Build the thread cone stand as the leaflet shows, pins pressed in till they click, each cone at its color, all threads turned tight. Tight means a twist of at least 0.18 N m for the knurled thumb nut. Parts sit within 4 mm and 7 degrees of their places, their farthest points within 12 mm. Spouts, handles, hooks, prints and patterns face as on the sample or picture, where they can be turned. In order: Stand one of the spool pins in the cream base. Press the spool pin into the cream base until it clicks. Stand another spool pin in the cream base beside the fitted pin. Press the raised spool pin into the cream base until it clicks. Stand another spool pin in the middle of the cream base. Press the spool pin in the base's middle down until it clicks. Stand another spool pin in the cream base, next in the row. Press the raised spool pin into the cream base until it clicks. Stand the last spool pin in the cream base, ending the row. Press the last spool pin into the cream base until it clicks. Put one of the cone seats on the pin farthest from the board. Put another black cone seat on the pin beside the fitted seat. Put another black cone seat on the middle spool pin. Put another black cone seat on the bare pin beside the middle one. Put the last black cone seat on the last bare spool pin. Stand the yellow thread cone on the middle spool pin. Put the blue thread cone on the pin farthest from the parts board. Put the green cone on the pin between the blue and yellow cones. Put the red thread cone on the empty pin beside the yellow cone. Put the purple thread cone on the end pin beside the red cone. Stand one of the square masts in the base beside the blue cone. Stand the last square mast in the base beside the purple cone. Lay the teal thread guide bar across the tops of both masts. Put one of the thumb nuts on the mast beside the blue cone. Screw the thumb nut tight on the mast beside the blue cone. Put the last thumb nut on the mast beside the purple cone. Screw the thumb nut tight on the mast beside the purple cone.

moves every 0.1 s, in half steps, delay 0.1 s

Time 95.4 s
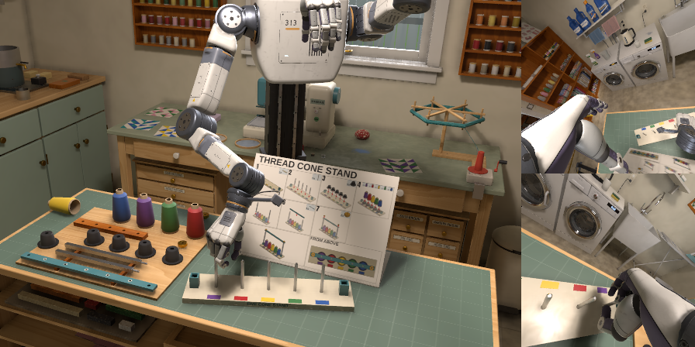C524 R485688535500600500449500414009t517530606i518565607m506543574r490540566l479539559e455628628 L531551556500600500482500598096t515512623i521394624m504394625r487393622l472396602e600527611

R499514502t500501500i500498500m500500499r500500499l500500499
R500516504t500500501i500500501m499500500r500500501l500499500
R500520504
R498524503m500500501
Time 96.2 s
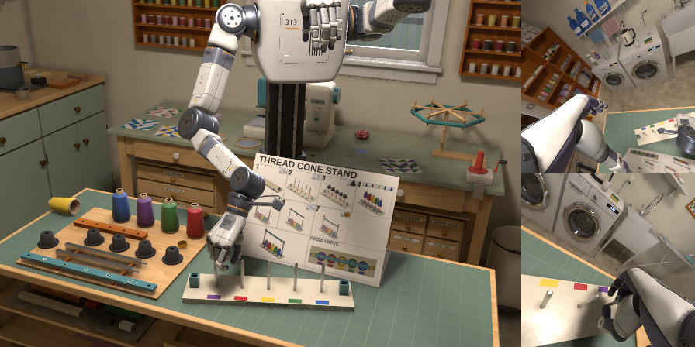C524 R484691535498600498450497414008t517530607i518564608m506543574r490540566l478539560e456628628 L531550557500600500482500598096t515512623i521394624m504394625r487393622l472396602e600527611

hold
hold
R499516502
R499504502e489496498
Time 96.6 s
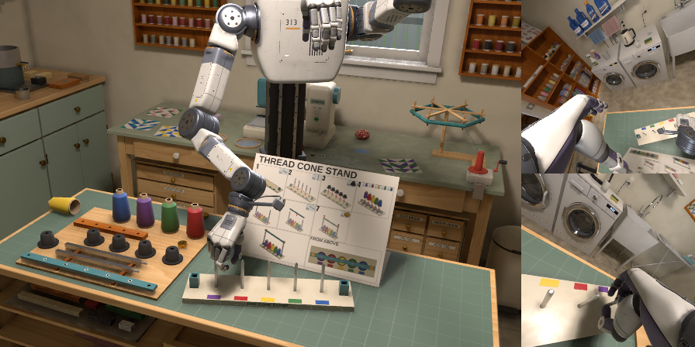C524 R484691535497600498450497414008t517530607i518564608m506543574r490540566l478539560e456629628 L531550557500600500482500598096t515512623i521394624m504394625r487393622l472396602e600527611

R499490497
R498482496
R499482497
hold
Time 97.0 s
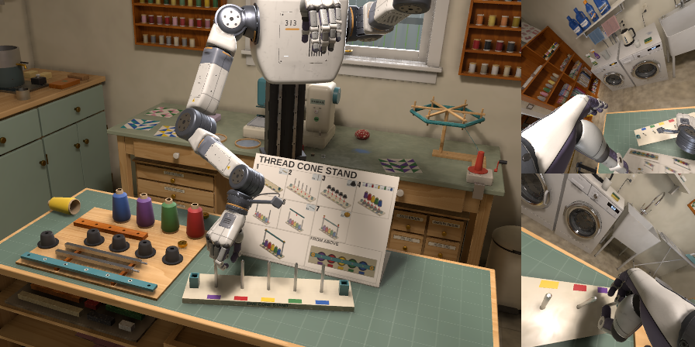C524 R484689535499600500449499414008t517530607i518564608m506543574r490540566l478539560e454628628 L531551555500600500482500598096t515512623i521394624m504394625r487393622l472396602e600527611

hold
hold
hold
hold
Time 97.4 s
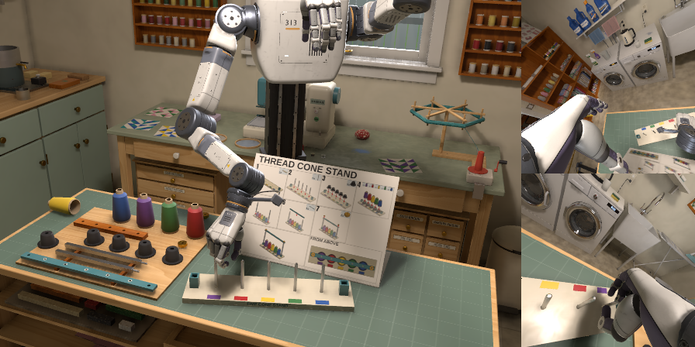C524 R485688535500600500449500414008t517530607i518564608m506543574r490540566l478539560e454628628 L531551556500600500482500598096t515512623i521394624m504394625r487393622l472396602e600526611

hold
hold
R500500500
R498502499
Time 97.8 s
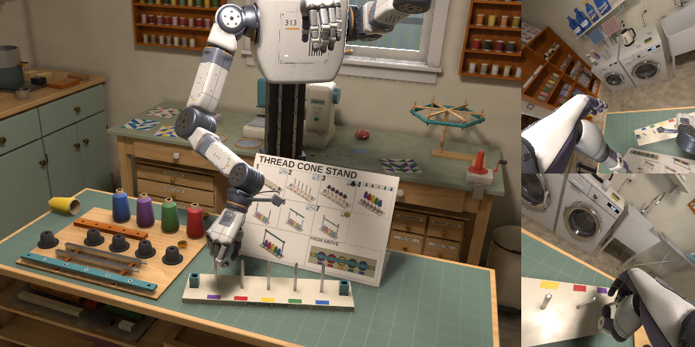C524 R484688535500600500449500414008t517530607i518564608m506543574r490540566l478539560e454628628 L531551556500600500482500598096t515512623i521394624m504394625r487393622l472396602e600526611

hold
hold
Rt500499501i500501502m500500501
Rt501492509i499509510m500499509
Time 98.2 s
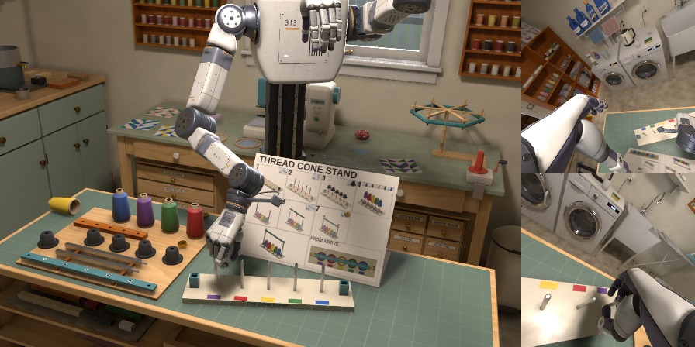C524 R484688535500600500449500414008t517530607i518564608m506543574r490540566l478539560e454628628 L531551556500600500482500598096t515512623i521394624m504394625r487393622l472396602e600527611

Rt501479517i501524517m499511532
Rt501468515i503533513m499540546
Rt499471508i506528504m501560537
Rt498479500m501549516
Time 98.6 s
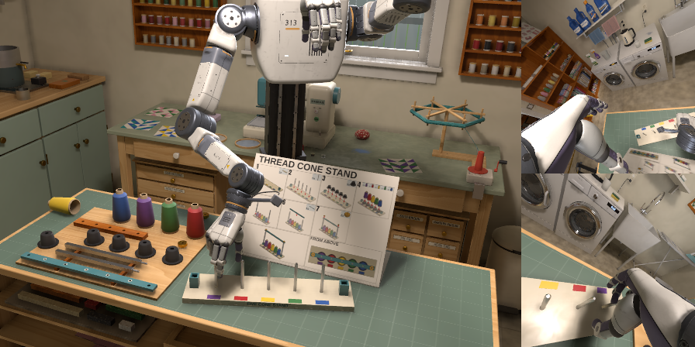C524 R484688535500600500449500414064t518503625i519597626m505568618r490540566l478539560e454628628 L531551556500600500482500598096t515512623i521394624m504394625r487393622l472396602e600527611

Rt497490498i503506499m501525502
Rm500508499
hold
R500490500t499513501i501486501m500489500
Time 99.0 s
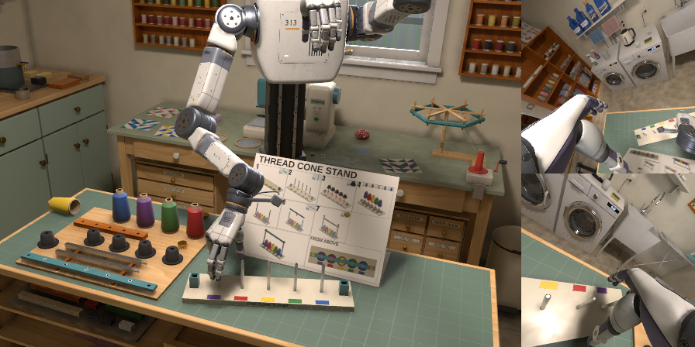C524 R484688535500600500449500414096t516488623i523605624m506605625r490540566l478539560e454628628 L531551556500600500482500598096t515512623i521394624m504394625r487393622l472396602e600527611

R500472500t500511501i500483501
R490452508t500513501i500486501m500488500
R474434521t500511500i500488500m500489500
R451436539t500512500i500495500m500488500
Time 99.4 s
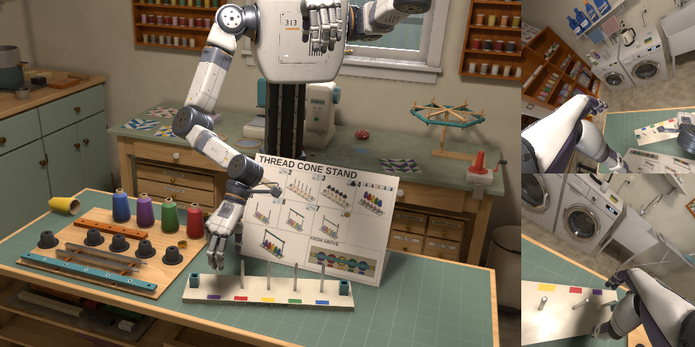C524 R483681536500600500449500414073t515502625i523588625m506592625r490540566l478539560e452627628 L531551556500600500482500598096t515512623i521394624m504394625r487393622l472396602e600527611

R429452554t500509500i500496500m500494500
R416476563t500503500i500497500m500495500e411482557
R414494566i500499500m500499500e412476562
R414510566t500504500i500497500m500496500r500500498l501501499
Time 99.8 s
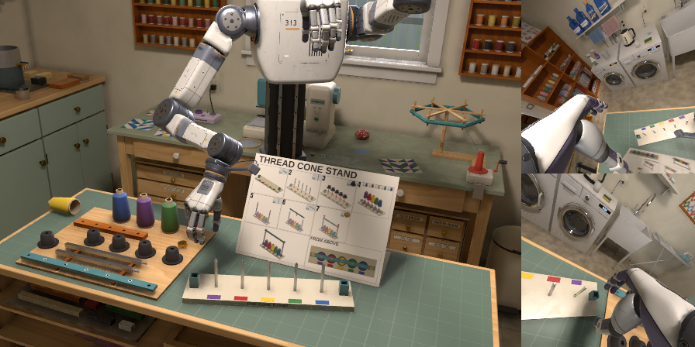C524 R468672548500600499449499414055t515512625i524581625m506582626r490540566l478539560e436624638 L531551556500600500482500598096t515512623i521394624m504394625r487393622l472396602e600527611

R417524565t500501500i500499500m500499500r500500499l501500500
R420540560t500506499i500496500m500496499r500500499l500500499
R427554557t500499500i501500500m500500499r500500501l500500501
R439562546i500501500m500501500
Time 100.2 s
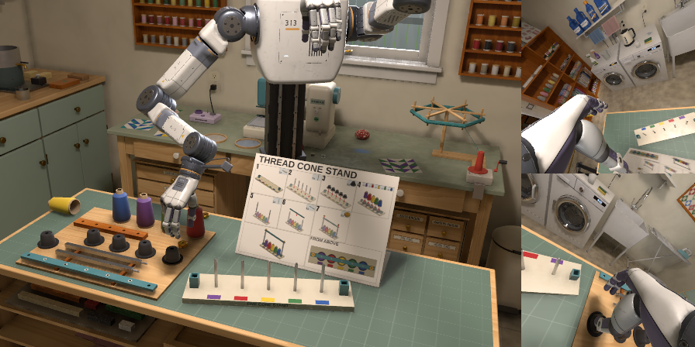C524 R450678562500600500449500414048t515516624i524579625m506579625r490540565l479539559e421619653 L531551556500600500482500598096t515512623i521394624m504394625r487393622l472396602e600527611

R458564532
R476554518t500499500
R490540508
R496526502
